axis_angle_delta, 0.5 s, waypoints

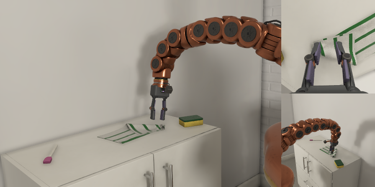R 418 576 67, -19 12 -97, -42 89 19, 33. Camera -960 518 449, 98 9 -20, 8 -100 -5

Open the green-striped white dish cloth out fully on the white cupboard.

position: -4.1 4.2 0.7; rotation: -0.32 -0.33 0.89 21.9; gripper: 3.1
